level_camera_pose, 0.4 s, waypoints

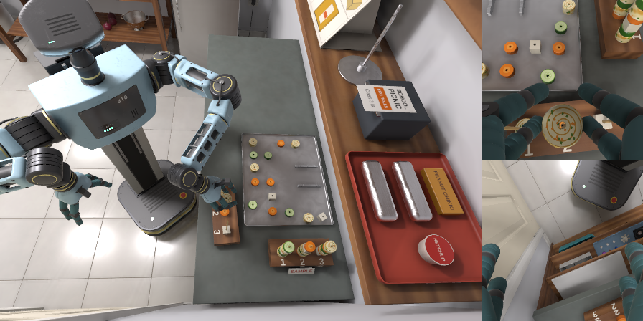R -400 754 261, 0 100 0, 41 0 91, 112, tips 19 -66 131, 19 66 131, -19 66 131, -19 -66 131. L 29 830 310, 64 77 1, 1 0 -100, 26, tips 19 22 130, 19 -20 130, -19 -26 131, -19 26 131. Base. Camera 1027, 7 87 48, 100 -8 0
R400688315500600500541500591112t500500500i500500500m500500500r500500500 L507707327564577501501500400026t500500500i500500500m500500500r500500500 B500500500

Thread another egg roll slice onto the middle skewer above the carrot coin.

L507725326564577501501500400026i500499500m500506499r500494499
